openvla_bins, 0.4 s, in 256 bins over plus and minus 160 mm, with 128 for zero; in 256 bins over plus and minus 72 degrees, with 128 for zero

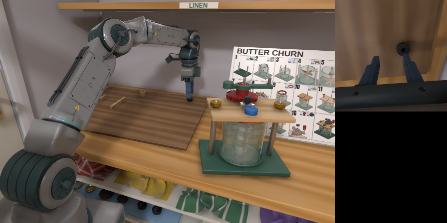R 96 -81 970, 7 88 46, 28 -46 84, 41. Base. Camera 390, 0 -91 -42

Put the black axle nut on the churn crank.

129 119 144 123 127 132 94 128 128 128
